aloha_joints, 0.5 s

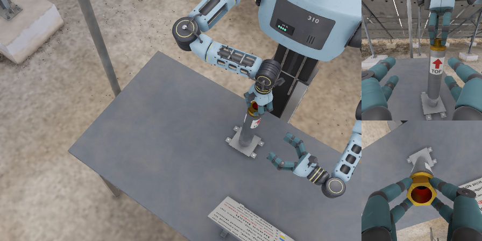R joints 73 20 -90 118 73 -92 32, 315 2 333, 0 0 -100, 42 91 0, 26, tips 19 -22 131, 19 21 131, -19 20 130, -19 -20 130. L joints 7 26 -7 74 115 -98 -11, 394 152 304, -13 -99 0, -99 13 0, 85, tips 18 50 131, 19 -51 131, -19 -51 131, -19 50 131. Torso joints 942. Base. Camera 975 172 1477, -35 -29 -89, -59 81 -3
[0.116, 0.453, -0.124, 1.288, 2.013, -1.715, -0.197, 0.76, 0.018, 0.050, 0.131, 0.019, -0.051, 0.131, -0.019, -0.051, 0.131, -0.019, 0.050, 0.131, 1.271, 0.345, -1.575, 2.058, 1.268, -1.613, 0.565, 0.23, 0.019, -0.022, 0.131, 0.019, 0.021, 0.131, -0.019, 0.020, 0.130, -0.019, -0.020, 0.130, 0.942, 0.000, 0.000, 0.000]

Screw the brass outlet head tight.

[0.116, 0.453, -0.123, 1.286, 2.013, -1.716, -0.198, 0.76, 0.018, 0.050, 0.131, 0.019, -0.051, 0.131, -0.019, -0.051, 0.132, -0.019, 0.051, 0.131, 1.154, 0.340, -1.481, 2.060, 1.193, -1.710, 1.721, 0.10, 0.019, -0.012, 0.128, 0.019, 0.007, 0.126, -0.019, 0.005, 0.126, -0.019, -0.007, 0.126, 0.942, 0.000, 0.000, 0.000]
